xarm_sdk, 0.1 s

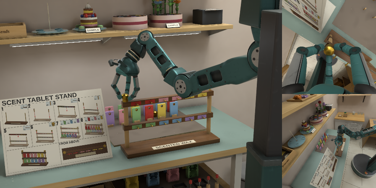R 492 417 255, 3 12 -99, 32 -94 -11, 31, tips 0 -24 153, 21 12 152, -20 12 152. Base. Camera -907 456 667, 96 -7 -28, -8 -100 -3
arm.set_servo_cartesian([491.6, 416.7, 255.1, -173.8, -4.0, 18.4])
arm.set_gripper_position(179)
arm.move_thumb(0.0, -23.8, 152.8)
arm.move_index(21.4, 12.4, 152.4)
arm.move_middle(-20.0, 11.6, 151.7)
base.move(0.0, 0.0, 0.0)

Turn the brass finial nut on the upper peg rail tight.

arm.set_servo_cartesian([492.0, 416.9, 256.0, -173.1, -3.8, 38.9])
arm.set_gripper_position(185)
arm.move_thumb(0.0, -24.8, 151.8)
arm.move_index(21.7, 12.4, 152.3)
arm.move_middle(-20.1, 11.5, 151.5)
